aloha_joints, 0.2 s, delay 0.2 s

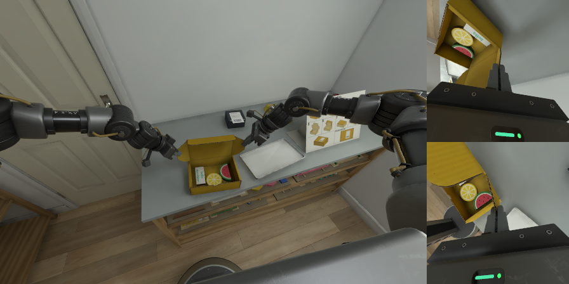R joints 89 49 -103 97 -48 8 -106, 582 -256 999, 21 47 -86, 91 -42 0, 2. L joints 98 21 -119 99 -34 -6 -72, 585 54 999, 27 -43 -86, 85 53 0, 2. Torso joints 824. Base. Head -11 46. Camera 128 -16 1521, 68 -13 -72, -19 -98 0
[1.718, 0.373, -2.080, 1.729, -0.593, -0.107, -1.259, 0.02, 1.559, 0.862, -1.794, 1.688, -0.829, 0.131, -1.857, 0.02, 0.824, 0.000, 0.000, 0.000, -0.195, 0.807]

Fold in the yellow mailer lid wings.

[1.732, 0.202, -2.036, 1.841, -0.875, -0.437, -0.481, 0.00, 1.533, 0.862, -1.753, 1.970, -0.895, -0.329, -1.189, 0.00, 0.822, 0.000, 0.000, 0.000, -0.195, 0.807]
